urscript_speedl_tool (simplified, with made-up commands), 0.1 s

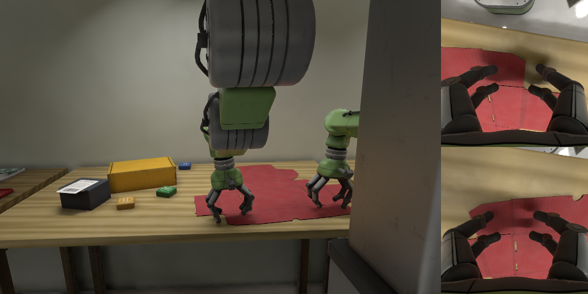R 332 376 790, -9 100 -2, -99 -9 -13, 64, tips 18 -42 144, 18 39 140, -18 33 135, -18 -32 133. L 24 381 748, 12 99 2, -98 12 -14, 61, tips 18 43 146, 18 -34 136, -18 -36 138, -18 33 134. Base. Camera 402, -1 23 97, 100 3 0

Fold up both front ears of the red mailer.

right: speedl(in_tool([-0.022, -0.205, 0.016, -0.18, -0.03, -0.04]), a=5)
right: rq_move(159)
right: set_thumb([0.000, 0.032, -0.036])
right: set_index([0.000, 0.000, 0.000])
right: set_middle([0.000, 0.000, 0.000])
right: set_ring([0.000, 0.013, -0.016])
left: speedl(in_tool([-0.004, 0.003, 0.033, 0.03, 0.04, -0.01]), a=5)
left: rq_move(148)
left: set_thumb([0.000, -0.036, -0.045])
left: set_index([0.000, 0.000, 0.000])
left: set_middle([0.000, 0.000, 0.000])
left: set_ring([0.000, -0.020, -0.027])
set_base([0.000, 0.000, 0.00])
